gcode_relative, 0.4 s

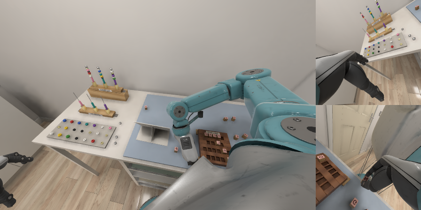R 177 -253 80, -15 -23 -96, -84 54 1, 6, tips 15 31 124, 16 59 125, 7 45 63. L 428 256 160, 0 0 -100, -98 20 0, 96, tips 15 12 123, 21 -106 124, 4 -106 125. Base. Head -35 45. Camera 126 -47 552, 58 -41 -71, -57 -82 0

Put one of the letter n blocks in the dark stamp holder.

T1 G91 G1 X-37.9 Y-72.7 Z0.8 A0.1 B-0.2 C-5.3 S0.0
